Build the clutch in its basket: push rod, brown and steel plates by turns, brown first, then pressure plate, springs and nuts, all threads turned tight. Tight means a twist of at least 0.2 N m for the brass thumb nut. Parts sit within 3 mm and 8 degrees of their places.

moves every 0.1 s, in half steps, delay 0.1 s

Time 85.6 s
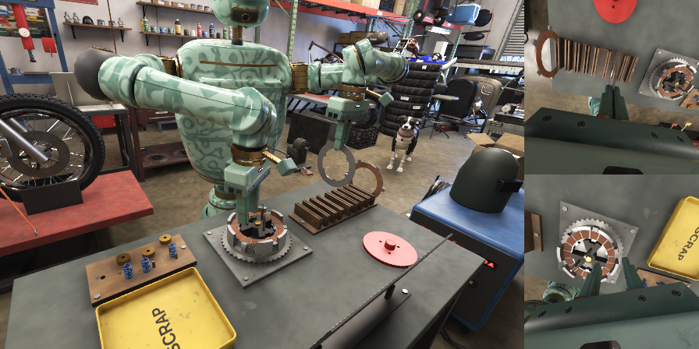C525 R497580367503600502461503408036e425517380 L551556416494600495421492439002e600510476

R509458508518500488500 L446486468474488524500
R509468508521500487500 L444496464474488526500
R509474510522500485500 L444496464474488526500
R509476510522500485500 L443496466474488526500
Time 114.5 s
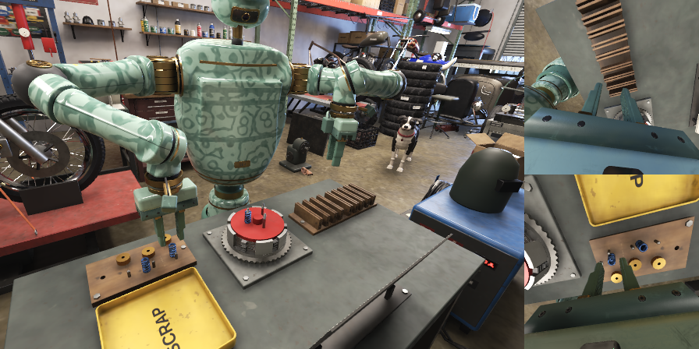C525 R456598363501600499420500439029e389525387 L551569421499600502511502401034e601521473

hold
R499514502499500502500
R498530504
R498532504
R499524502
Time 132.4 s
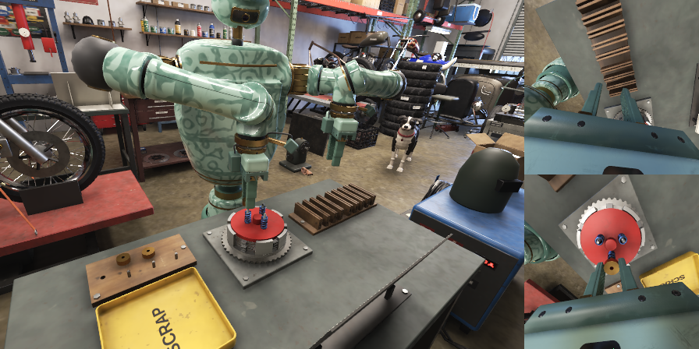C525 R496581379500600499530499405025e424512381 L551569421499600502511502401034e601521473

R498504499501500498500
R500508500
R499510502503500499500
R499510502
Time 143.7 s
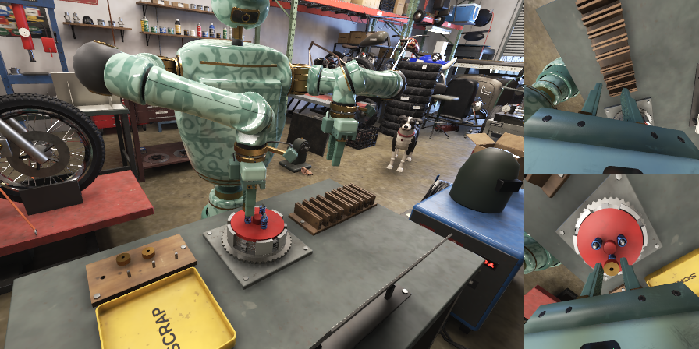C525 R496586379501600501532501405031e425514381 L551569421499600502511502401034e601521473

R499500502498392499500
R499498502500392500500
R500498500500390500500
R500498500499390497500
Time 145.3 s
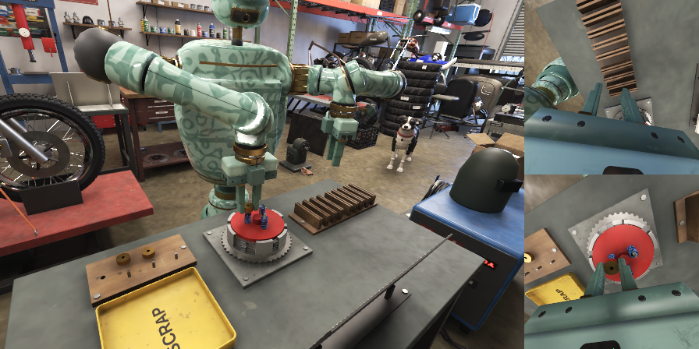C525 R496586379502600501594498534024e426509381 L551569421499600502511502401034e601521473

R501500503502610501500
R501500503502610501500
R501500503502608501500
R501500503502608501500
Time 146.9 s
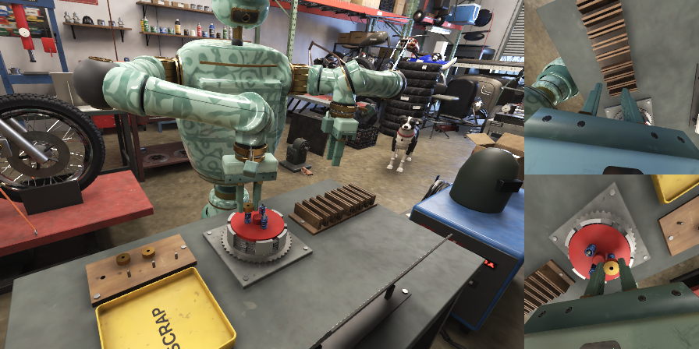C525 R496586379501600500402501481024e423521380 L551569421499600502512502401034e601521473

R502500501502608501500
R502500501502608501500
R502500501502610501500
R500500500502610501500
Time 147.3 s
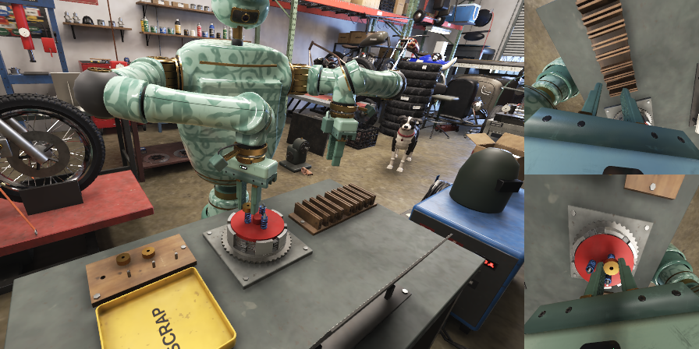C525 R496586379501600500419501558024e423525380 L551569421499600502511502401034e601521473

R500500500502608501500
R500500500502608501500
R500500500504602502500
R499500502504564502500
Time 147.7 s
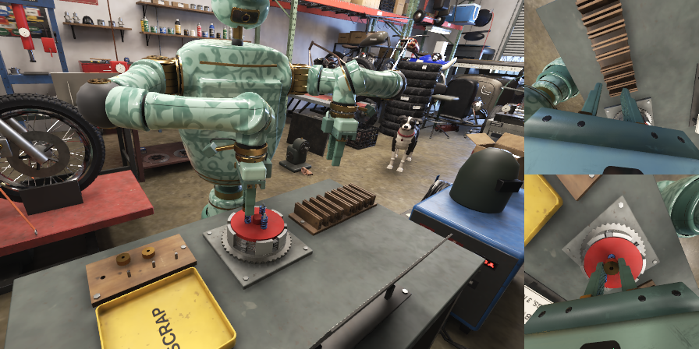C525 R496586379501600500487500599024e423531380 L551569421499600502511502401034e601521473

hold
hold
hold
R499500502501454498510
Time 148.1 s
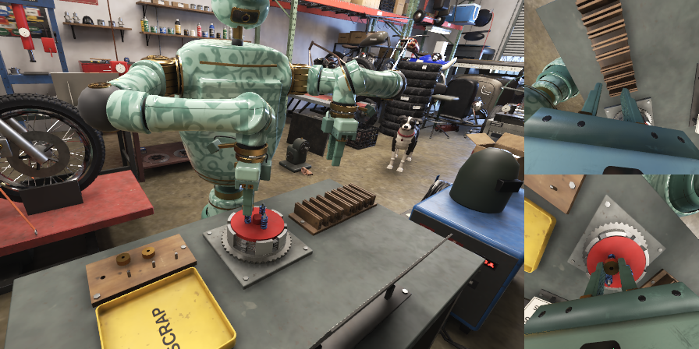C525 R496586379501600500506500600024e423532380 L551569421499600502511502401034e601521473

R499498502501408498507
R499498502500392500500
R499498502500392500500
R500500500501390498500
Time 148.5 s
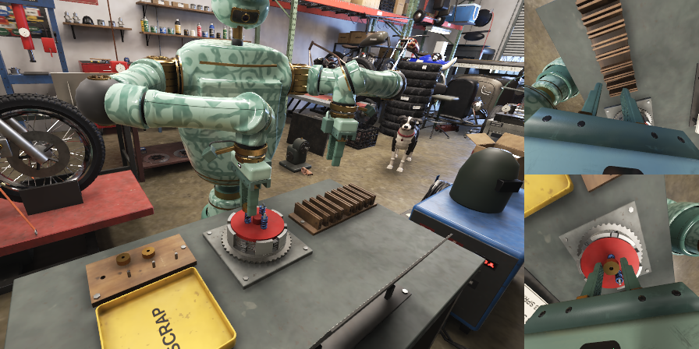C525 R496586379501600501445500583031e423529380 L551569421499600502511502401034e601521473

R500498500499392497500
R499498502499392497500
R499498502498390499500
R500500500498390499500
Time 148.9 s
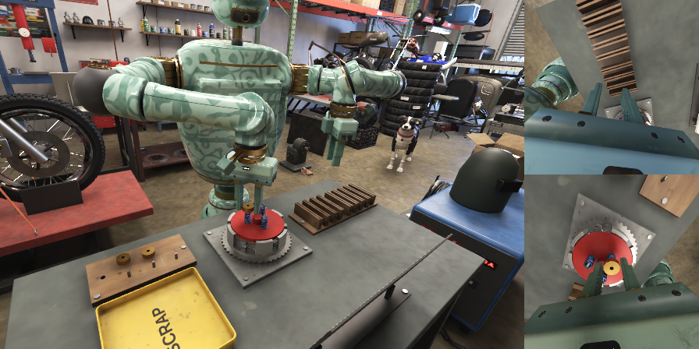C525 R496586379501600501401501516031e423524380 L551569421499600502511502401034e601521473

R500498500499392497500
R499498502499392497500
R499500502498392499500
R500498500498392499500
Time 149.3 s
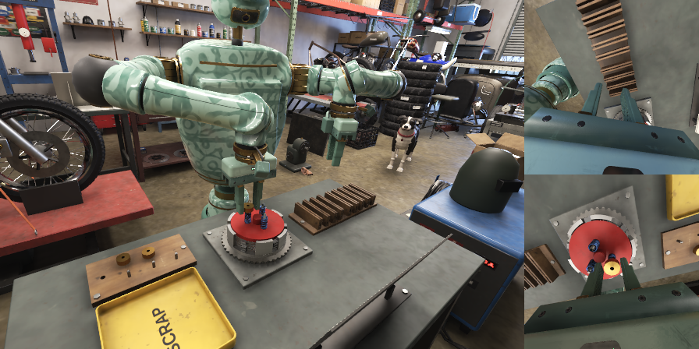C525 R496586379502600501421502439031e423520380 L551569421499600502511502401034e601521473

R500498500500392500500
R499498502500390500500
R499500502499390497500
R500498500499392497500
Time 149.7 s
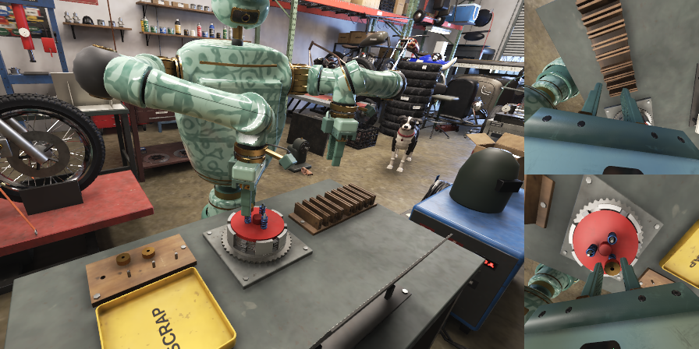C525 R496586379501600501491501400031e424516380 L551569421499600502511502401034e601521473

R500498500499390497500
R499500502500390500500
R499500502498390499500
R500498500499392497500
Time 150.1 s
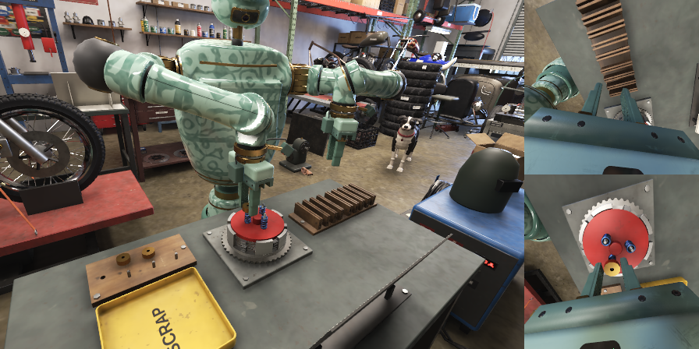C525 R496586379501600501567500426031e425513381 L551569421499600502511502401034e601521473

R498498499501392498500
R500498500498392499500
R499500502498392499500
R499500502498390499500
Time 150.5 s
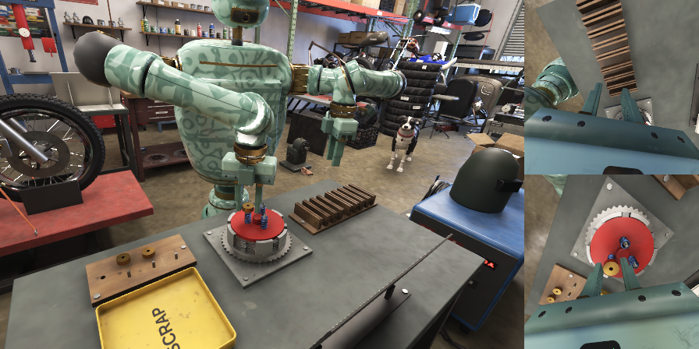C525 R496586379501600501600499498031e426510381 L551569421499600502511502401034e601521473

R500498500499390497500
R499498502500390500500
R499498502500400500500
R500498500498436499500
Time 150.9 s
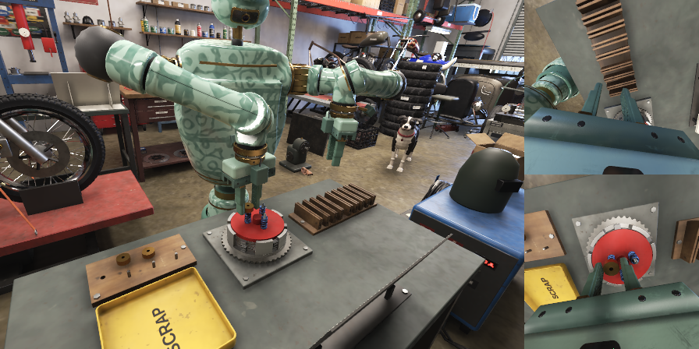C525 R496586379501600501569498572031e426508382 L551569421499600502511502401034e601521473

R500500500500486500469
R499500502500542500500
R499500502500586500500
R500500504502606501500
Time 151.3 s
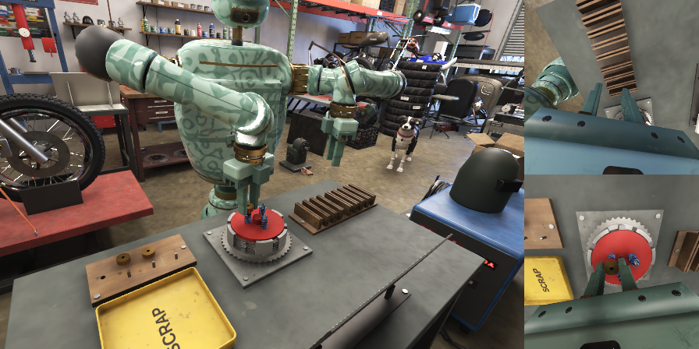C525 R496586379501600501572499569024e426508382 L551569421499600502511502401034e601521473

R500500504502612501500
R500500504502612501500
R500500504504610502500
R500500504504610502500
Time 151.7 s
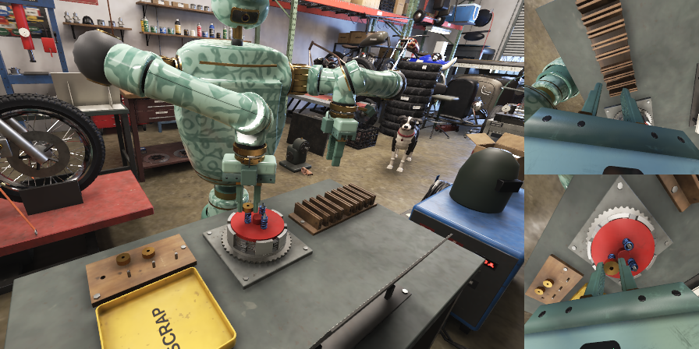C525 R496586379502600500600498494024e426510381 L551569421499600502511502401034e601521473

R501500503502610501500
R501500503502610501500
R501500503502610501500
R503500503504610502500
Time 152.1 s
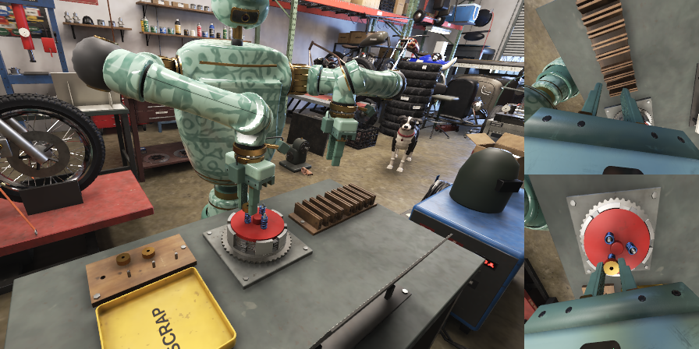C525 R496586379502600500563499423024e425513381 L551569421499600502511502401034e601521473

R503500503504610502500
R503500503502610501500
R503500503502610501500
R501500503504610502500
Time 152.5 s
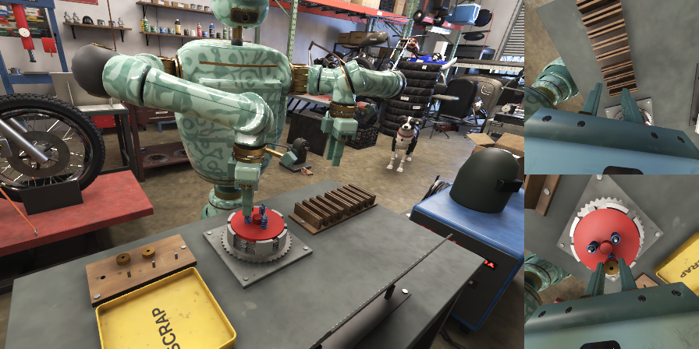C525 R496586379501600500487500401024e424515380 L551569421499600502511502401034e601521473

R501500503504610502500
R502500501502610501500
R502500501502610501500
R502500501502610501500
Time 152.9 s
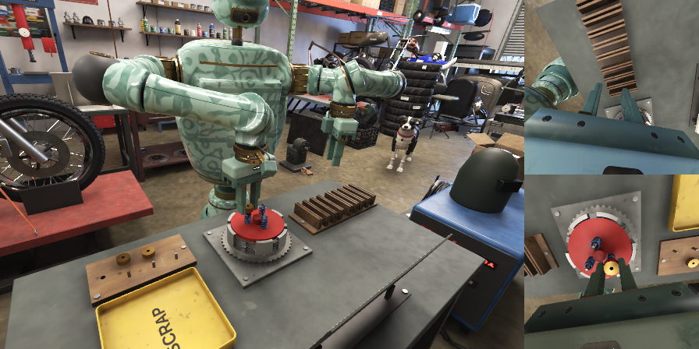C525 R496586379501600500419501442024e424519380 L551569421499600502511502401034e601521473

R502500501502612501500
R502500501502610501500
R502500501502610501500
R502500501502610501500
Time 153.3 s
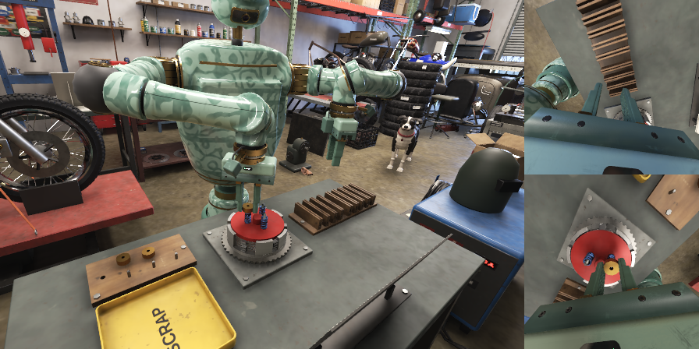C525 R496586379501600501402501521024e423523380 L551569421499600502511502401034e601521473

R502500501502610501500
R502500501502610501500
R499500502502610501500
R499500502504610502500
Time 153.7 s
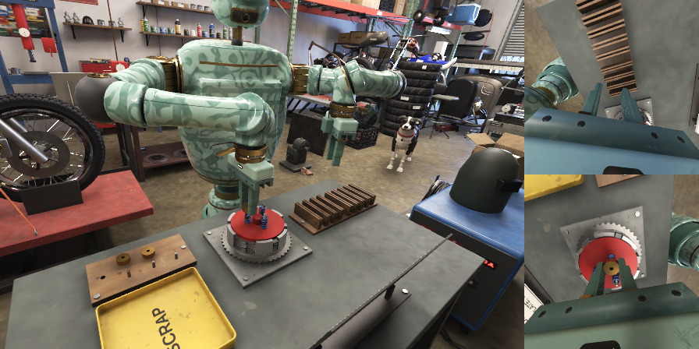C525 R496586379502600500448501586024e423528380 L551569421499600502511502401034e601521473

R499500502504604502500
R501500503502564501500
R501500503502522501500
hold
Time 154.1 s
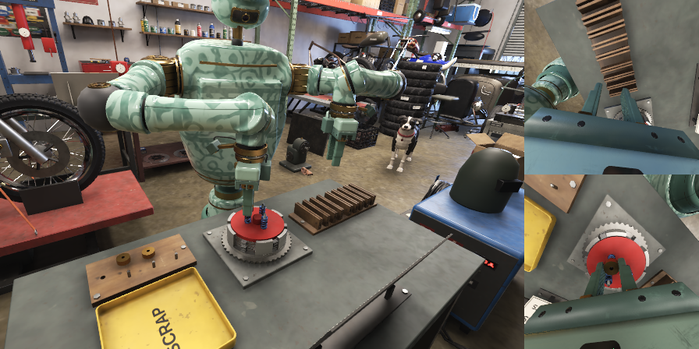C525 R496586379501600500505500600024e423532380 L551569421499600502511502401034e601521473

hold
R499500502502454501510
R499500502502408501507
R499498502501392498500
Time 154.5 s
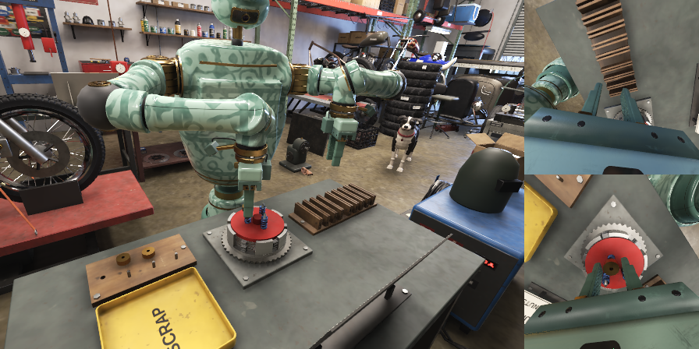C525 R496586379501600501483499598034e423532380 L551569421499600502511502401034e601521473

R499498502501392498500
R500498500500390500500
R500498500498390499500
R499498502499392497500
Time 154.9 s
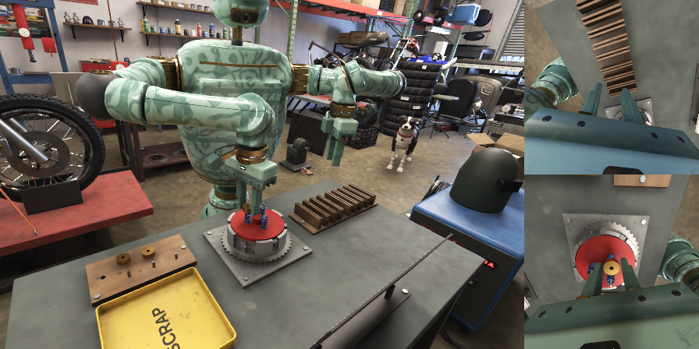C525 R496586379500600501416500554031e423526380 L551569421499600502511502401034e601521473

R499498502501392498500
R500500500501392498500
R500500500499390497500
R498498499499390497500
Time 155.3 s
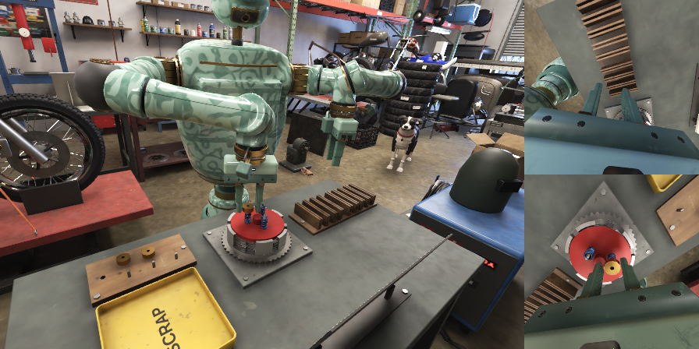C525 R496586379501600502403501476031e424522380 L551569421499600502511502401034e601521473

R497498501499392497500
R499498502499392497500
R499498502498390499500
R500498500500390500500
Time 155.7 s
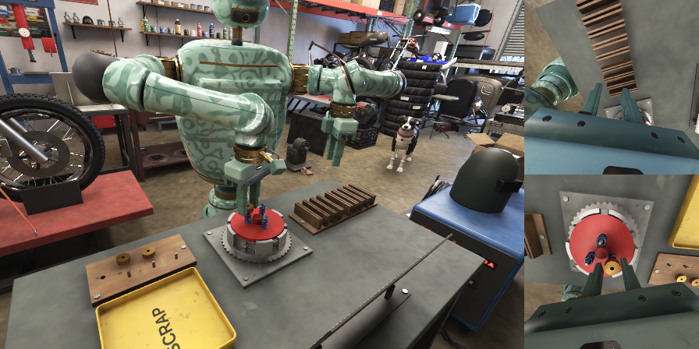C525 R496586379501600501452502412031e424518380 L551569421499600502511502401034e601521473

R500500500501392498500
R500500500499392497500
R499498502499392497500
R499498502501390498500
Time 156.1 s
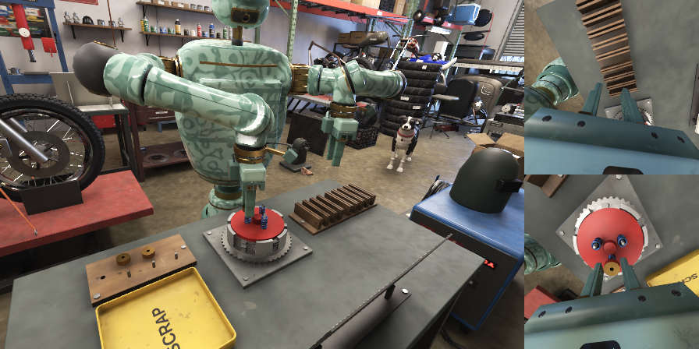C525 R496586379501600501532501405031e425515380 L551569421499600502511502401034e601521473

R499498502500390500500
R500498500498390499500
R500500500499392497500
R500500500499392497500
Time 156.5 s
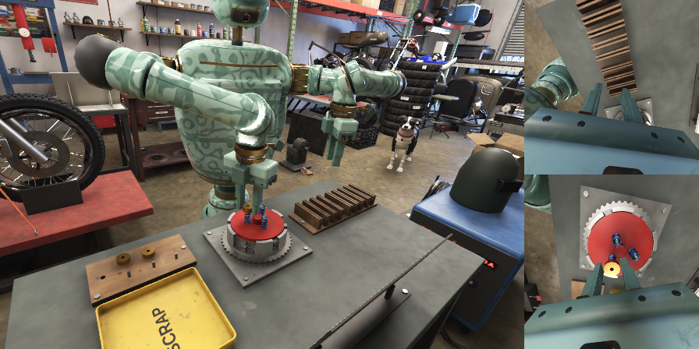C525 R496586379501600501591500459031e426512381 L551569421499600502511502401034e601521473

R499500502501390498500
R499498502501392498500
R500498500498392499500
R499498502498392499500
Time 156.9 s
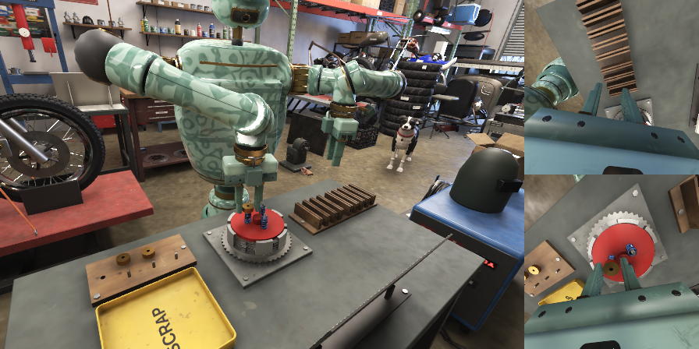C525 R496586379501600501592498538031e426510381 L551569421499600502511502401034e601521473

R499498502501398498500
R500500500501436498500
R500500500500484500469
R499498502499542502500
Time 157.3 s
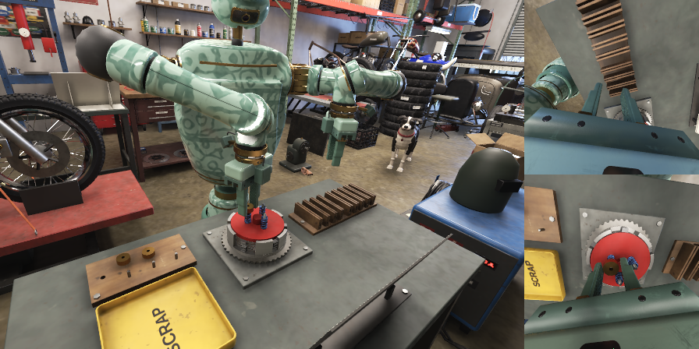C525 R496586379501600502556498583026e427508382 L551569421499600502511502401034e601521473

R501498503499588502500
R501498503501608503500
R501498503502610501500
R501498503500610500500
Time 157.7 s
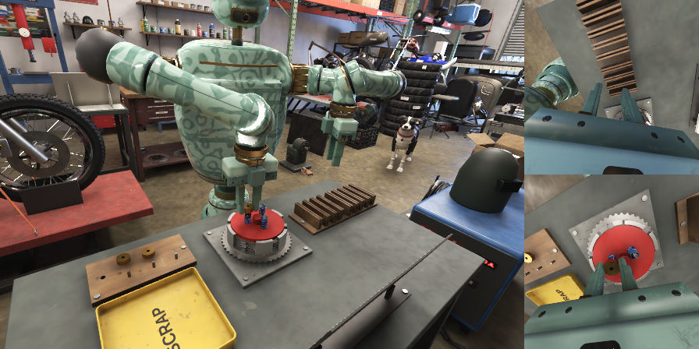C525 R496586379500600501594499535025e427509382 L551569421499600502511502401034e601521473

R501498503500610500500
R501498503502612501500
R501498503502610501500
R501498503499610502500
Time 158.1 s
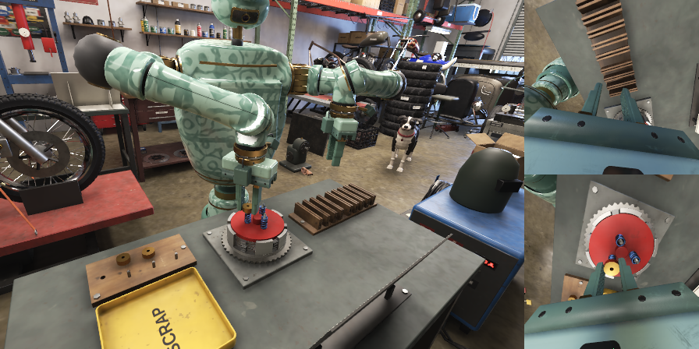C525 R496586379501600502589500455025e426511381 L551569421499600502511502401034e601521473

R499498502501610503500
R499498502501608503500
R499500502501610503500
R499498502501610503500
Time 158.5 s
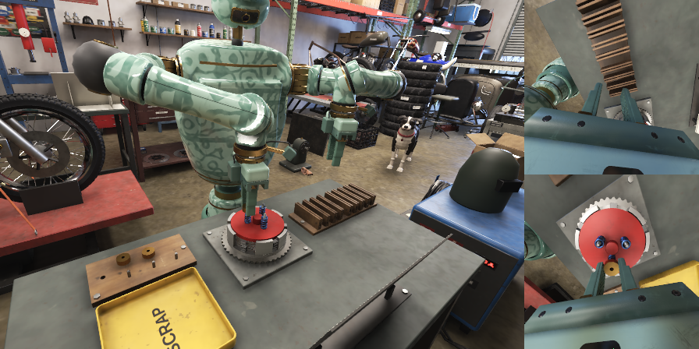C525 R496586379501600501527500404024e425514381 L551569421499600502511502401034e601521473

R499498502503608503500
R498498504503608503500
R498500504502608501500
R500498504502608501500
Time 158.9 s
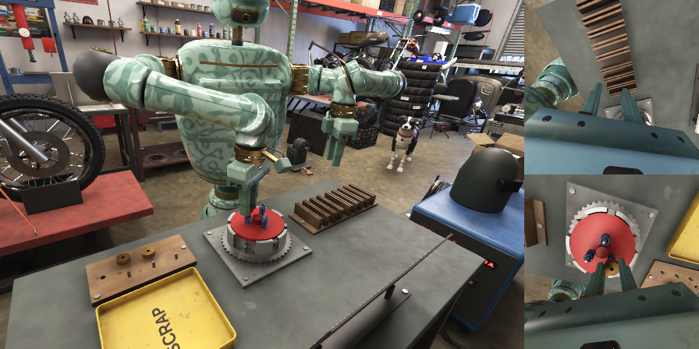C525 R496586379501600501448501415024e424517380 L551569421499600502511502401034e601521473

R500498504502610501500
R500498504502610501500
R500498504504606502500
R500498504504590502500
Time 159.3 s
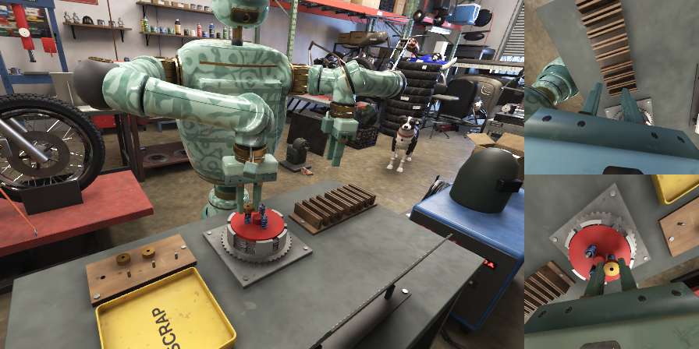C525 R496586379501600500402501480024e423521380 L551569421499600502511502401034e601521473

R500498504502570501500
R500498504502562501500
R500498504502562501500
R500498504502562501500
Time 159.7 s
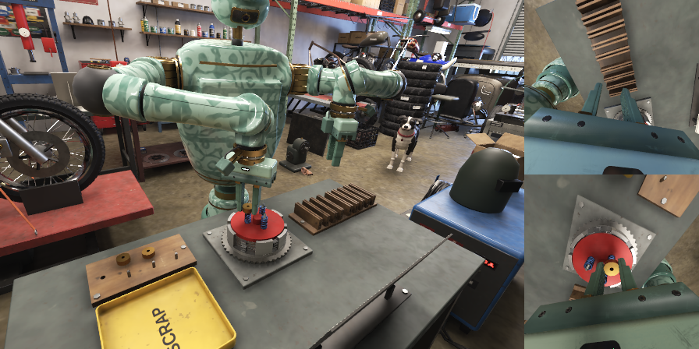C525 R496586379501600501406501534024e423524380 L551569421499600502511502401034e601521473

R500498504502562501500
R500500504502562501500
R502500505504562502500
R503500503504562502500
